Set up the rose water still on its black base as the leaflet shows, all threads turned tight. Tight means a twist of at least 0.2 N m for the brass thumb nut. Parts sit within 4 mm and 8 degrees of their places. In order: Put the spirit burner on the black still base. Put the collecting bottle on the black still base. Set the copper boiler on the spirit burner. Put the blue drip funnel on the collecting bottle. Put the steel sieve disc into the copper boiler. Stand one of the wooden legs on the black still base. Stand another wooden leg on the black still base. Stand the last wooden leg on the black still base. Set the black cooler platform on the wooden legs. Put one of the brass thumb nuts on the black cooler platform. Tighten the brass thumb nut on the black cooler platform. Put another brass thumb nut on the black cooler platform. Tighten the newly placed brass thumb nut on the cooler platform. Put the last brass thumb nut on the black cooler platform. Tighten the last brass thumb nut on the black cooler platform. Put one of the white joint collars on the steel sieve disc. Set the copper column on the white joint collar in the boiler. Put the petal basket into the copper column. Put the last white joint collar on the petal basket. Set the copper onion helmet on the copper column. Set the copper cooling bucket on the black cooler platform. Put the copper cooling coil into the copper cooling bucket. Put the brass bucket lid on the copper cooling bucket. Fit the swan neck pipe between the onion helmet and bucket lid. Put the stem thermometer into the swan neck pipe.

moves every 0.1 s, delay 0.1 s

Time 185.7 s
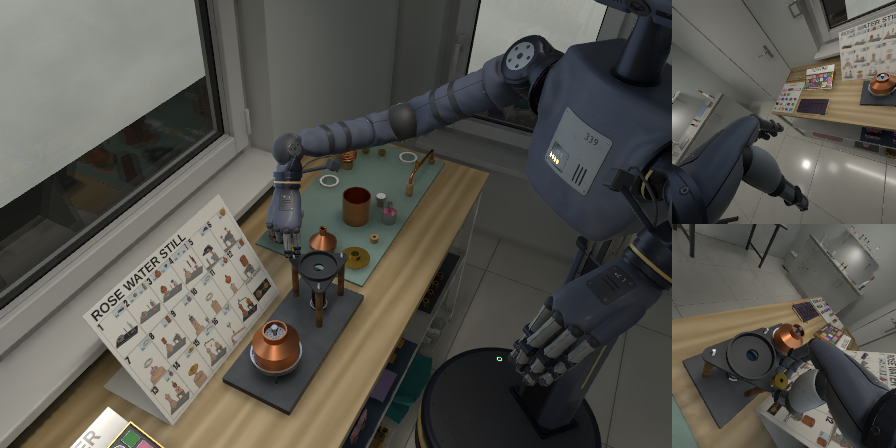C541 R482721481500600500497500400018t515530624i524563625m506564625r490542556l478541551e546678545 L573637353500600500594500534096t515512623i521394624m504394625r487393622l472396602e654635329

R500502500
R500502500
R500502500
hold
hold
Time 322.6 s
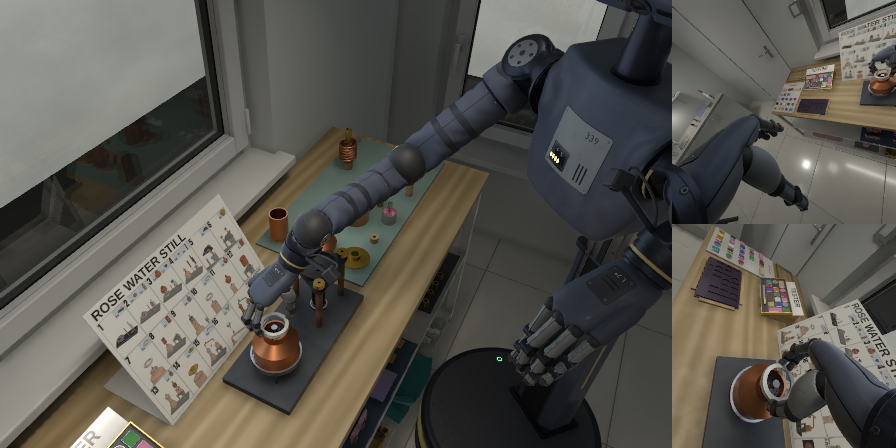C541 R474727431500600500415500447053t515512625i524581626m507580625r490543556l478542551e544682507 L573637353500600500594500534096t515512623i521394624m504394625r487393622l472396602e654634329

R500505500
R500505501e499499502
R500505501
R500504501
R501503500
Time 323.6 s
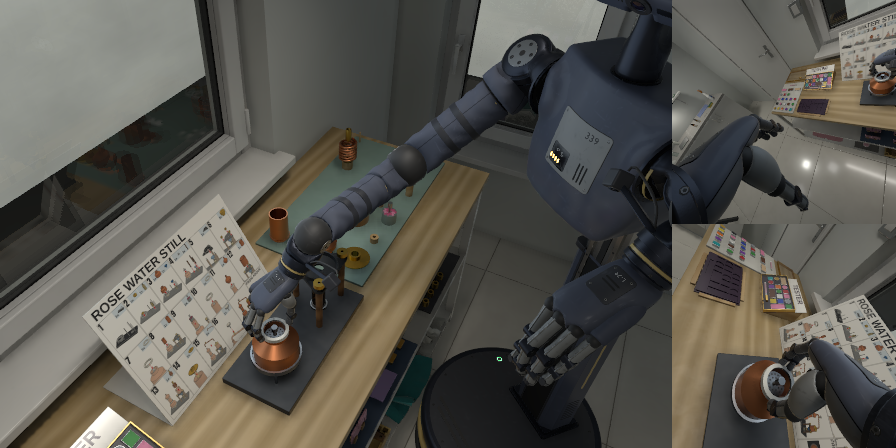C541 R474731431500600500415500447053t515512625i524581626m507580625r490543556l478542551e545682507 L573637353500600500594500534096t515512623i521394624m504394625r487393622l472396602e654634329

hold
Rt501512498i499494499m500495499
Rt500504500i500498500m500498500
Rt500499500i500501500m500501500
Rt500498500i500502500m500502500
Rt500497500i500504500m500503500
Rt500497500m500503500
Rt500498500m500503500r500499501l500499501
Rr500497503l500498504
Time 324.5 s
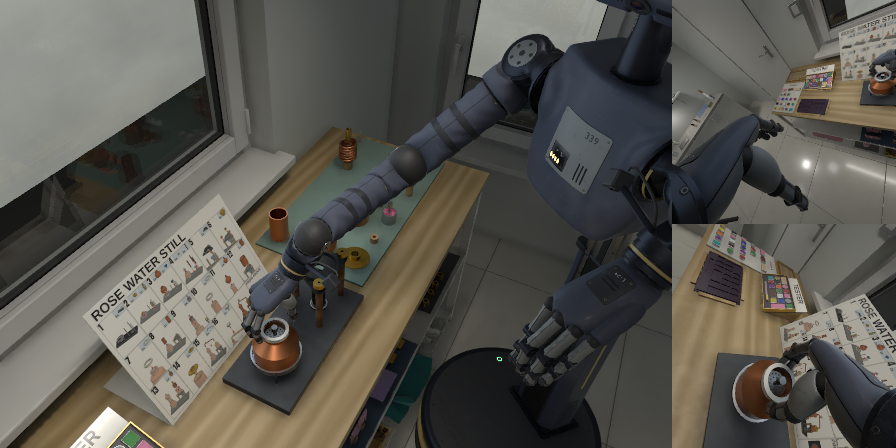C541 R474732431500600500415500447062t515508625i524585626m507585625r490543556l478541551e545682507 L573637353500600500594500534096t515512623i521394624m504394625r487393622l472396602e654634329

Rr500498506l500499503
Rl501499505
R500498500r500500503
R500491500r500500502l501499504
R500484502t500501500r500500502l500500502
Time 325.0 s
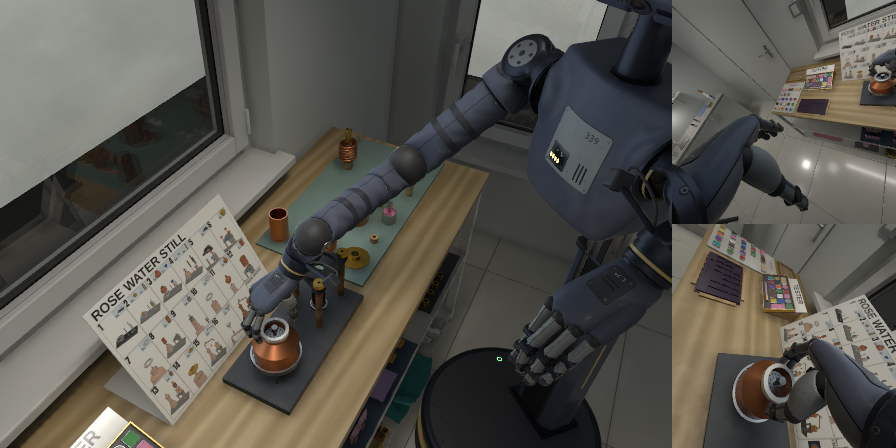C541 R474730431500600500415500447063t515508625i524585626m507585625r490540563l479539558e544682507 L573637353500600500594500534096t515512623i521394624m504394625r487393622l472396602e654634329

R499478511500501500500r500500502l500500502
R498475523500502500500r500500502
R498477536500503500500r500500502
R497481544500504499500
R496485548500504499500
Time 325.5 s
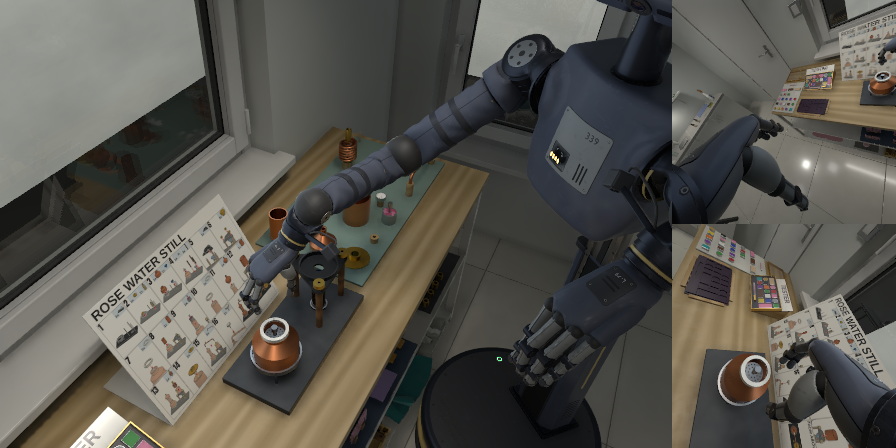C541 R473718446500600500413500451062t515508625i524585626m507585625r490540566l479539560e544682520 L573637353500600500594500534096t515512623i521394624m504394625r487393622l472396602e654634329

R497489549500505500500
R497493550501505500500
R497497550501505499500e507496538
R497501550500505499500
R497504550500506500500
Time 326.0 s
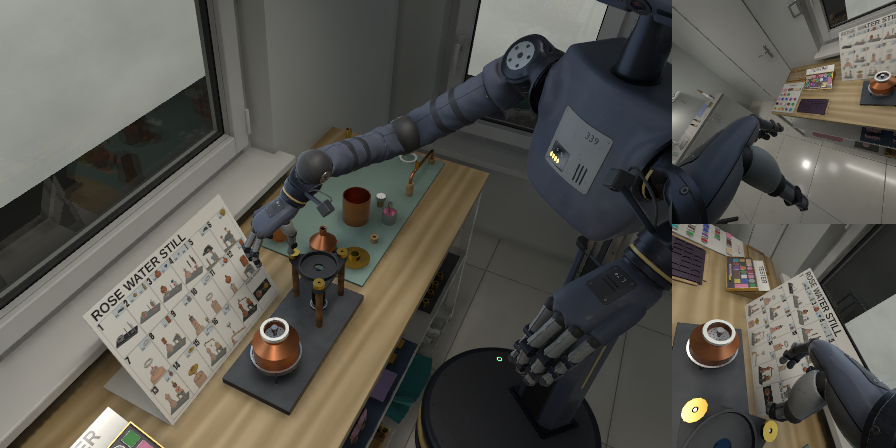C541 R471714470500600500409500459062t515508625i524585626m507585625r490540566l479539560e547681537 L573637353500600500594500534096t515512623i521394624m504394625r487393622l472396602e654634329

R498509550500506500500
R498511549500505500500
R497513548500505500500
R497514548500505500500
R497516548500505500500
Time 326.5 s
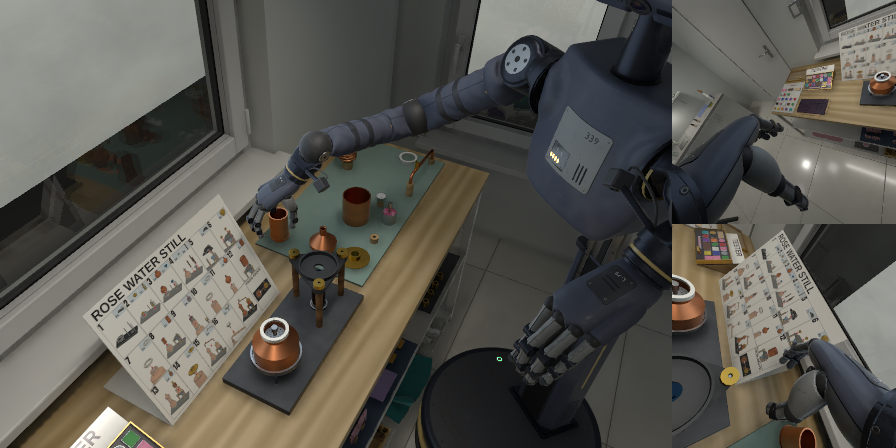C541 R470721500500600500405500469062t515508625i524585626m507585625r490540566l479539560e556679558 L573637353500600500594500534096t515512623i521394624m504394625r487393622l472396602e654634329

R496516548501505500500
R495517547500505500500
R495518546500504500500
R496518544500504500500
R496516539500503500500
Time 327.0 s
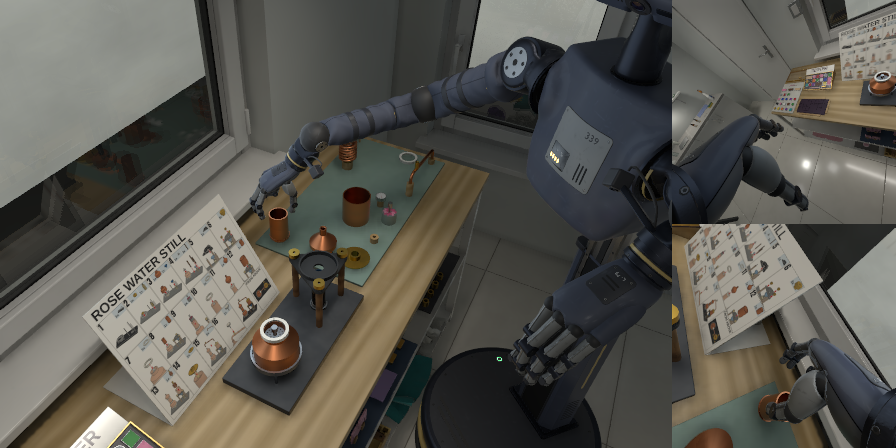C541 R468730526500600500403500478062t515508625i524585626m507585625r490540566l479539560e563676568 L573637353500600500594500534096t515512623i521394624m504394625r487393622l472396602e654634329

R497512530
R498508519501501500500
R499504509
hold
hold
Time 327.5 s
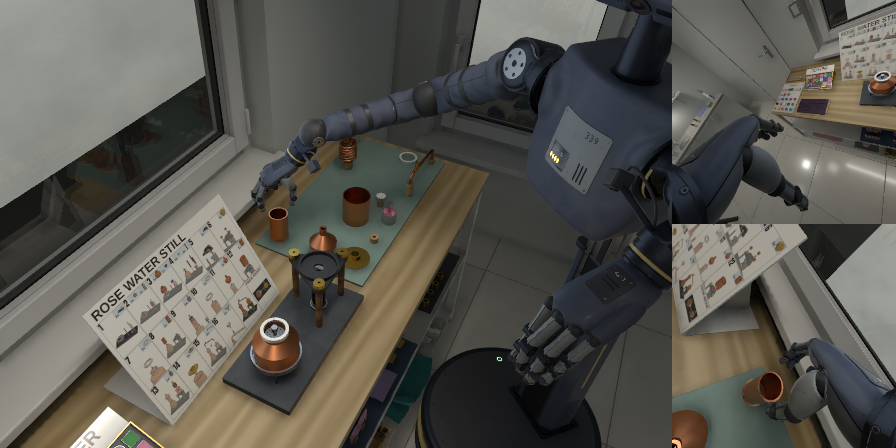C541 R467734536500600500402500479062t515508625i524585626m507585625r490540566l479539560e564675570 L573637353500600500594500534096t515512623i521394624m504394625r487393622l472396602e654634329

hold
R501507500
R501514500
R500519500
R500520500
R500516500
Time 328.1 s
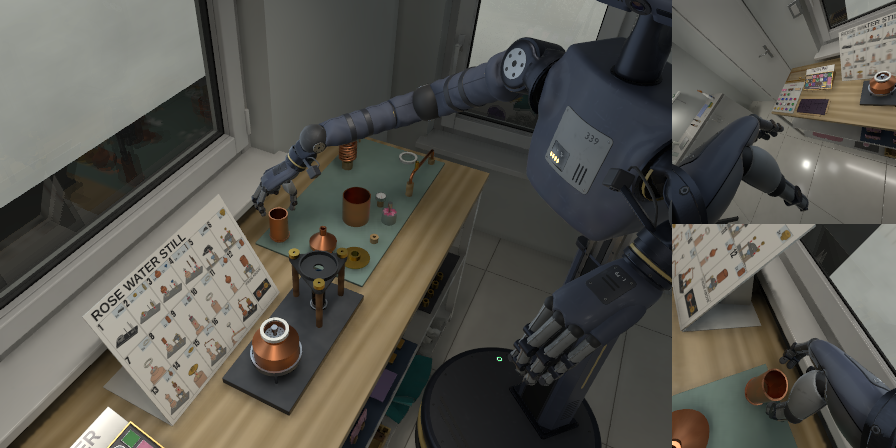C541 R467741536500600500402501479062t515508625i524585626m507585625r490540566l479539560e564678567 L573637353500600500594500534096t515512623i521394624m504394625r487393622l472396602e654634329

R500511500
hold
hold
R500500500
hold
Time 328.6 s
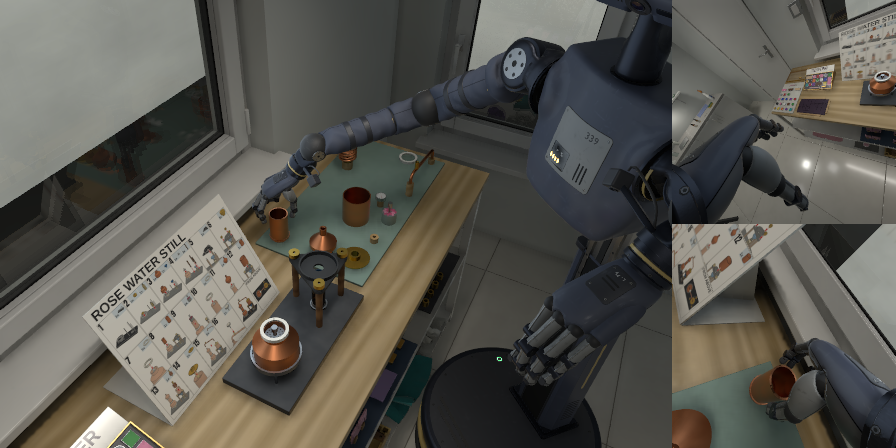C541 R467745535500600500402500479062t515508625i524585626m507585625r490540566l479539560e564679566 L573637353500600500594500534096t515512623i521394624m504394625r487393622l472396602e654634329

Rt500504500i500496500m500496500
Ri500495500m500495500
Rt500504500m500495500
Rt500504500i500495500m500495500
Rt500504500i500495500m500495500
Rt500504500i500495500m500495500
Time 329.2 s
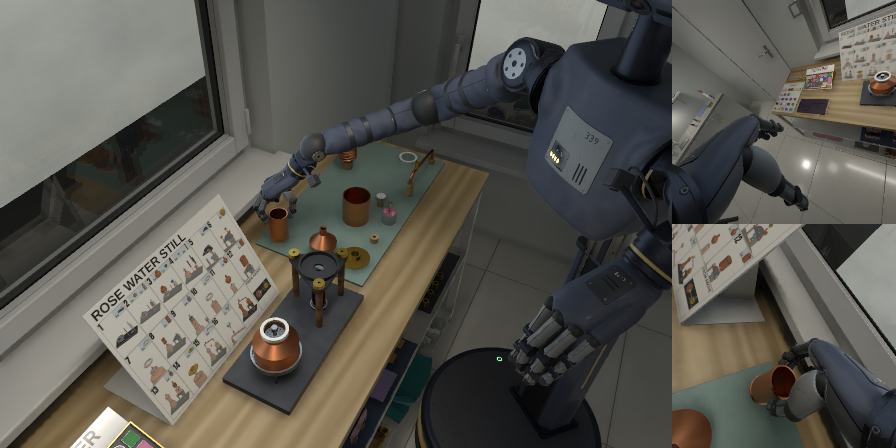C541 R467745535500600500402500479049t515514625i524578626m507578625r490540566l479539560e564679566 L573637353500600500594500534096t515512623i521394624m504394625r487393622l472396602e654634329

Rt500499500i500494500m500495500
Rt500501500i500499500m500499500
Rt501512498i499495499m499496498r500500499l500500499
Rt502525495i499491498m499491497r500500497l501500497
R501498500t502530493i498486497m499487496
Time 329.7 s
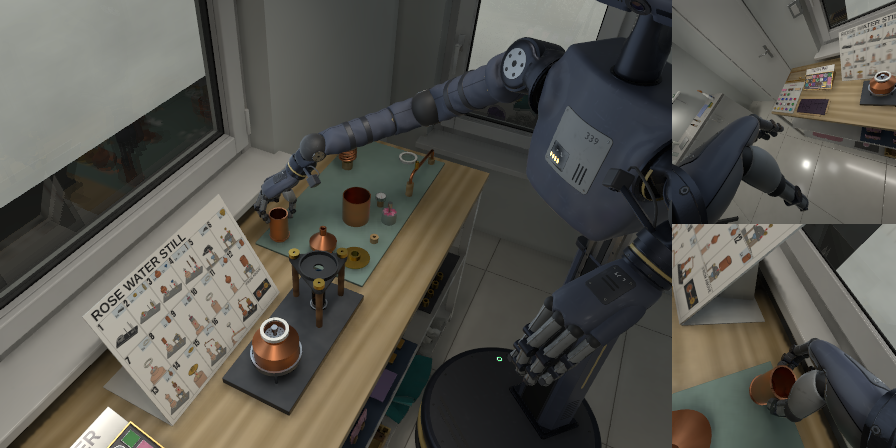C541 R467745535500600500402500479045t516516624i524575625m506576625r490540565l479539559e564679566 L573637353500600500594500534096t515512623i521394624m504394625r487393622l472396602e654634329

R501490500m500486496r500500497l501500497
R500480498t502529493i498484497m500484496r500500497
R500468491r500500497l500500498
R500458483500499500500m500485496r500500497l500500498e495486509
R500456473500498500500
